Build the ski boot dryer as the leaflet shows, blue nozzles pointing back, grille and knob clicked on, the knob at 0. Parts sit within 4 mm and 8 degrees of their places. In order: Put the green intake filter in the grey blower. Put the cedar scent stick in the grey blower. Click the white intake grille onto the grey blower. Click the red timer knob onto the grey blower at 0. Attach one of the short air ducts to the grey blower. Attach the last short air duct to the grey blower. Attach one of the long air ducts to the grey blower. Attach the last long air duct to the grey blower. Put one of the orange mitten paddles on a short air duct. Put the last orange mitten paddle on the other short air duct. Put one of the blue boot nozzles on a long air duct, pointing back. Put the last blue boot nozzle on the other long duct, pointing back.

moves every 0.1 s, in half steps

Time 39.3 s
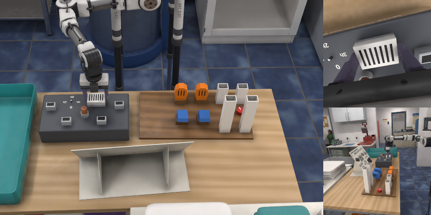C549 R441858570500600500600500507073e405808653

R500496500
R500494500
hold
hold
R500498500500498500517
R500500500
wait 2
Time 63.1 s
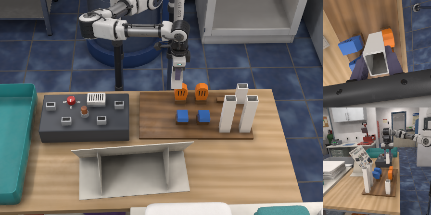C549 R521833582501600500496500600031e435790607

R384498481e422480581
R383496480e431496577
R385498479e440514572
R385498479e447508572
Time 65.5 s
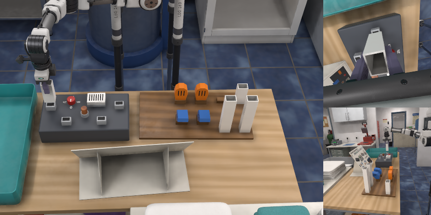C549 R396833559500600499493501600031e407793648

R494520499
R499514498
R500506500
hold
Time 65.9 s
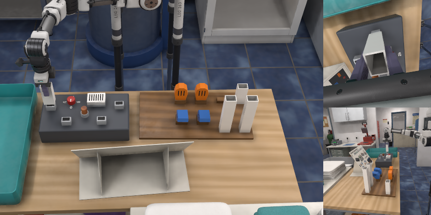C549 R395836559500600499493501600031e407794648

hold
R500502500
R500506500
R500510500
R502512499
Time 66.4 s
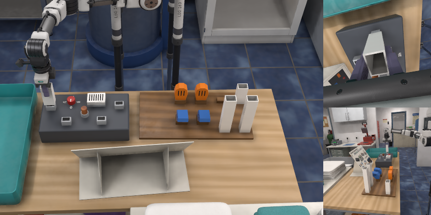C549 R395837559500600499493501600031e406795648

R502512499
R502512499
R500512500
R500512500
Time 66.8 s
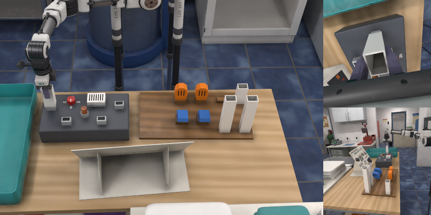C549 R395840559500600499493501600031e406796648

R500512500
R500512500
R500512500
R500510500
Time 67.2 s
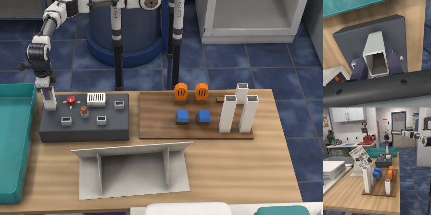C549 R395842559500600499493501600031e406798648

R500510500
R500512500
R500512500
R500512500
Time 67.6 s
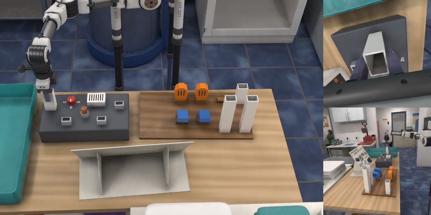C549 R395845559500600500493500600031e406799648

R500510500e499498503
R500512500
R500508500
hold
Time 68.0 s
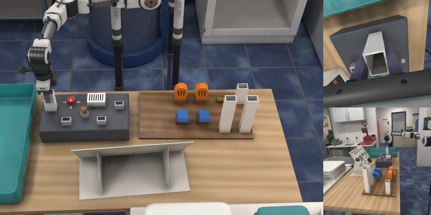C549 R395847559500600499493501600031e406799649

hold
R500504500500500500517
hold
hold
hold
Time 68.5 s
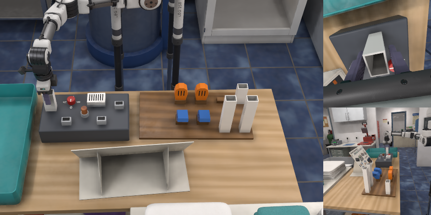C549 R395847559500600499493501600048e406799649

hold
hold
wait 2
R500478500
R500452500
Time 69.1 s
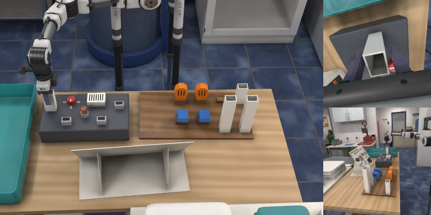C549 R395846559500600499493501600048e406799649

R503424501
R504416499500500500506e507454493
R510434501
R516462502
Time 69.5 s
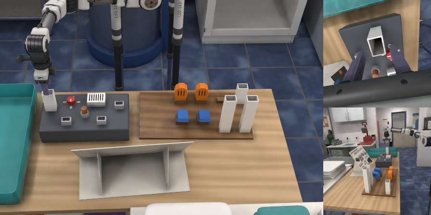C549 R396831559500600499493501600052e407791648

R532484505
R549492508
R579502514e494500513
R602508516e495500518
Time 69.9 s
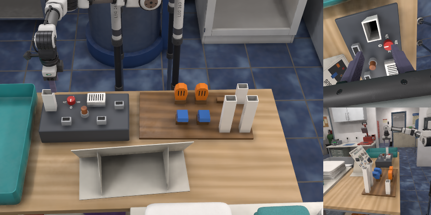C549 R406829561500600499493501600054e406791650

R615510517e496504512
R618510518e498508504
R619510516e501504494
R618512518e504502485
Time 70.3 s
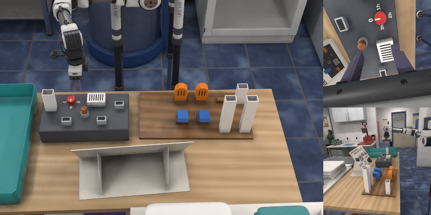C549 R430831565500600499493501600054e406791651

R618512518e505504482
R618510518499502498500e508500476
R618512518e510500469
R618512518e517496457
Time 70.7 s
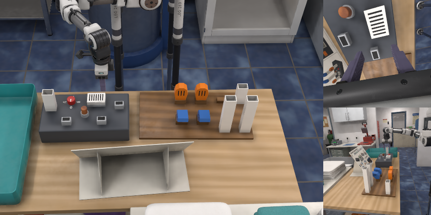C549 R453834569500600499494501600054e408791646

R618512518e519494453
R616510519e523494448
R616510519e529494442
R616512519e536496435
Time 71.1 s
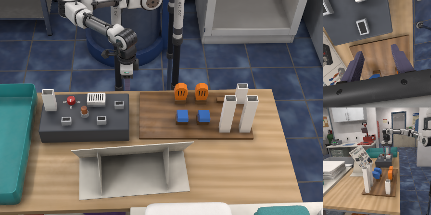C549 R477836573500600499494501600054e412790635

R618512518e541492432
R618512518e549488429
R616510519502502499500
R616512519
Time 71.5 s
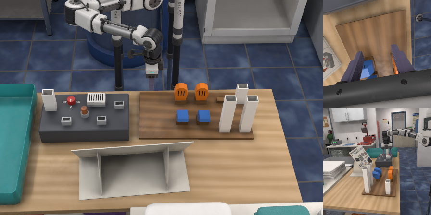C549 R501838577500600500495500600054e422788621

R618512518e568494426
R618512518e575490428
R616510519e580490432
R616510519e586496435
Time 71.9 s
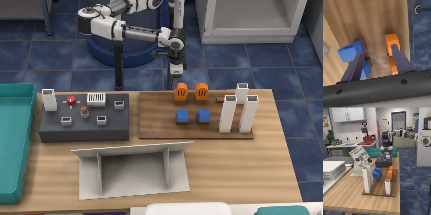C549 R524841581500600500495500600054e438786606

R616512519e596496438
R616512519e602496444
R616512519e604498450
R616512519499502498500e606498458
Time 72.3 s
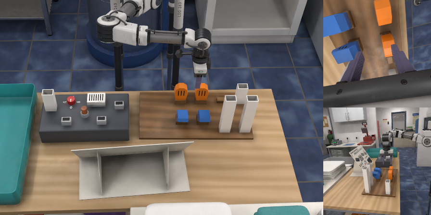C549 R548843585500600500495500600054e458785595

R616512519
R616512519
R616512519e615504478
R616512519500500500500
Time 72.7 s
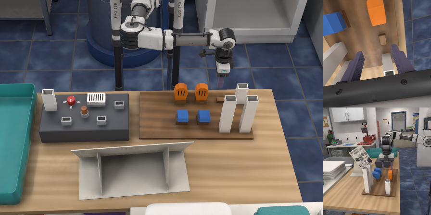C549 R571846589500600500496500600054e481786588

R613512518
R605514517e605512499
R577514511e574506503
R548514507
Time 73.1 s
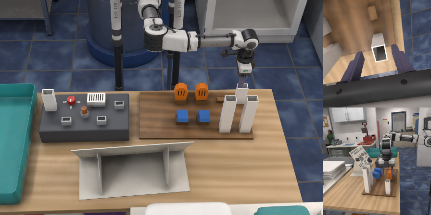C549 R592848592499600500496500600054e502788588

R526514502
R516514502
hold
R503504501
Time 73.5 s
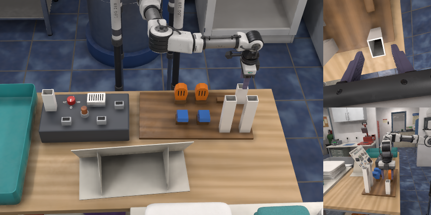C549 R596851593500600500496500600054e506789588

hold
hold
R500512500
R500526500500502500500
R500540500
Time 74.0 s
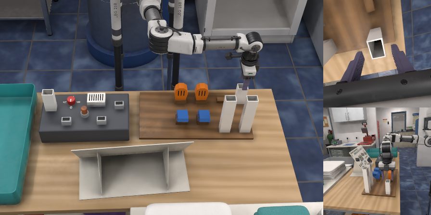C549 R596853593500600500497500600054e506791588

R500546500
R500548500e499518498
R500542500
R500530500
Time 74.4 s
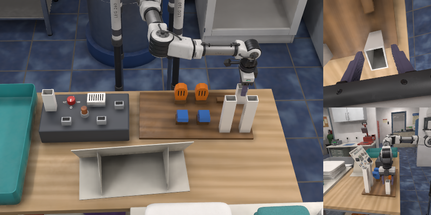C549 R596862593500600500497500600054e506795588

R500520500
R500510500
hold
hold
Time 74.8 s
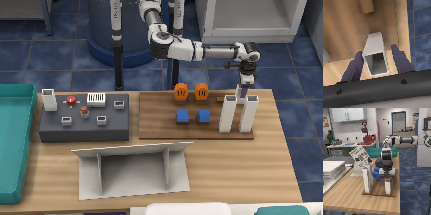C549 R596865593500600500497500600054e506797588

R500500500500500500460
R500500500500500500460
R500500500500500500460
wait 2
R500500500500500500460
